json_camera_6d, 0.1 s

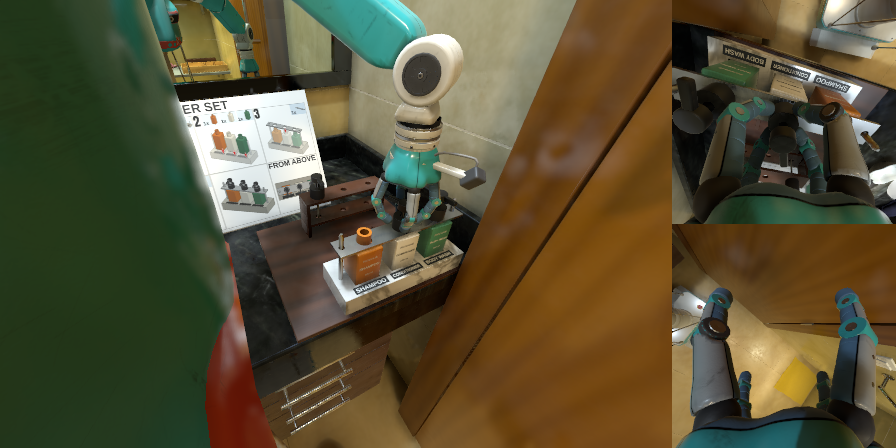R 368 59 -428, 49 49 72, 47 55 -69, 126, tips 0 -73 123, 72 0 123, 0 72 123, -72 0 123. L 112 -12 435, 2 78 62, -4 62 -78, 31, tips 0 22 124, 23 0 124, 0 -22 124, -23 0 123. Base. Head 58 38. Camera 407, 0 -79 -62
{"right": {"position": [0.368, 0.059, -0.428], "rotation": [0.733, -0.680, -0.040, 0.472, 0.550, -0.689], "gripper": 0.126, "thumb": [0.000, -0.073, 0.123], "index": [0.072, 0.000, 0.123], "middle": [0.000, 0.072, 0.123], "ring": [-0.072, 0.000, 0.123]}, "left": {"position": [0.112, -0.012, 0.435], "rotation": [0.999, 0.012, -0.043, -0.041, 0.622, -0.782], "gripper": 0.031, "thumb": [0.000, 0.022, 0.124], "index": [0.023, 0.000, 0.124], "middle": [0.000, -0.022, 0.124], "ring": [-0.023, 0.000, 0.123]}, "base": [0.000, 0.000, 0.000], "head": [1.013, 0.667]}

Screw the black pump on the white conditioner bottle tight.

{"right": {"position": [0.368, 0.059, -0.428], "rotation": [0.732, -0.680, -0.040, 0.472, 0.550, -0.689], "gripper": 0.126, "thumb": [0.000, -0.073, 0.123], "index": [0.072, 0.000, 0.123], "middle": [0.000, 0.072, 0.123], "ring": [-0.072, 0.000, 0.123]}, "left": {"position": [0.112, -0.012, 0.435], "rotation": [0.999, 0.011, -0.044, -0.041, 0.623, -0.781], "gripper": 0.014, "thumb": [0.000, 0.021, 0.124], "index": [0.020, 0.000, 0.124], "middle": [0.000, -0.016, 0.124], "ring": [-0.018, 0.000, 0.123]}, "base": [0.000, 0.000, 0.000], "head": [1.012, 0.667]}
